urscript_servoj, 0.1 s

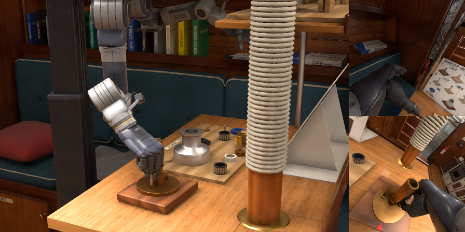R joints 87 -5 -3 113 32 -88 -48, 221 -466 932, 4 8 -100, 87 -49 0, 0, tips 16 38 124, 17 56 125, 7 45 63, -10 43 56, -22 42 51. L joints 80 72 -86 117 48 -51 92, 524 250 1155, 41 -58 -71, -82 -57 0, 96, tips 15 12 123, 21 -106 124, 4 -106 125, -13 -107 122, -28 -104 102. Torso joints 702. Base. Camera 376 -1602 1440, -8 95 -29, 100 8 -1
servoj([1.5181, -0.0939, -0.0491, 1.9783, 0.5571, -1.5426, -0.8422]) # right
rq_move(255) # right
set_thumb([0.016, 0.038, 0.124]) # right
set_index([0.017, 0.056, 0.125]) # right
set_middle([0.007, 0.045, 0.063]) # right
set_ring([-0.010, 0.043, 0.056]) # right
set_little([-0.022, 0.042, 0.051]) # right
servoj([1.4042, 1.2549, -1.5074, 2.0348, 0.8342, -0.8977, 1.6049]) # left
rq_move(0) # left
set_thumb([0.015, 0.012, 0.123]) # left
set_index([0.021, -0.106, 0.124]) # left
set_middle([0.004, -0.106, 0.125]) # left
set_ring([-0.013, -0.107, 0.122]) # left
set_little([-0.028, -0.104, 0.102]) # left
set_torso([0.702])
set_base([0.000, 0.000, 0.0000])

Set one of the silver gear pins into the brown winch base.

servoj([1.5168, -0.0981, -0.0476, 1.9671, 0.5574, -1.5290, -0.8511]) # right
set_thumb([0.016, 0.042, 0.123]) # right
set_index([0.017, 0.051, 0.123]) # right
set_middle([0.007, 0.044, 0.064]) # right
set_little([-0.022, 0.042, 0.052]) # right
